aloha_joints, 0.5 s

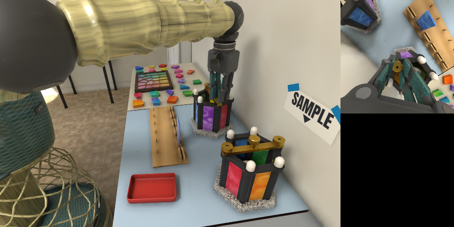R joints 116 28 67 79 -66 -85 -170, 867 -126 181, 0 0 -100, -57 82 0, 22. Torso joints 500. Camera 650 -689 480, 7 84 -53, 99 -11 -5
[2.020, 0.496, 1.163, 1.376, -1.146, -1.481, -2.965, 0.19, 0.500]

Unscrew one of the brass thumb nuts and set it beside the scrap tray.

[2.039, 0.490, 1.158, 1.372, -1.140, -1.496, -2.947, 0.11, 0.501]
